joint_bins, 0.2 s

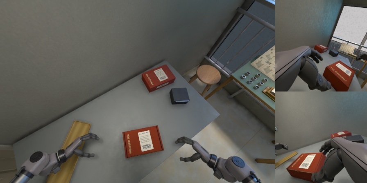R joints -44 53 115 136 -31 -47, 232 -232 175, -6 84 -54, 97 17 16, 70, tips 15 5 124, 24 89 125, 5 89 126, -15 89 121, -37 89 109. L joints -40 53 113 135 -35 -46, 252 239 178, -7 -84 -53, -96 20 -18, 70, tips 15 -4 125, 24 -89 126, 5 -90 126, -15 -89 122, -37 -88 110. Torso joints 592. Base. Head 0 63. Camera 223 0 905, 45 0 -89, 0 -100 0

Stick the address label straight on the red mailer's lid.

done
